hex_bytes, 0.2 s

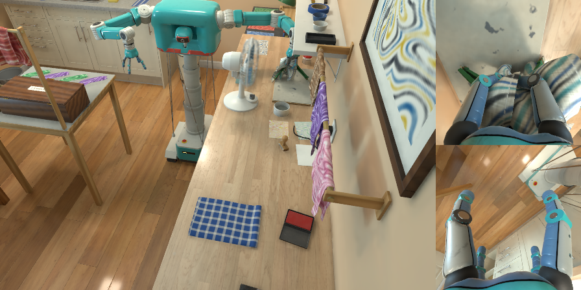R -534 986 1767, 0 100 -1, 98 0 -22, 126, tips 0 -73 123, 72 0 123, 0 72 123, -72 0 123. L 450 979 1745, 0 100 0, -84 0 -54, 7, tips 0 11 121, 9 0 121, 0 -9 121, -9 0 121. Base. Camera 2011, 0 69 73, 100 1 0

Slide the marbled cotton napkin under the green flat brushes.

8008008008008008000008008008008008008008008008008008008008347E487C800800800FFF800800800800800800800800800800800800800800800
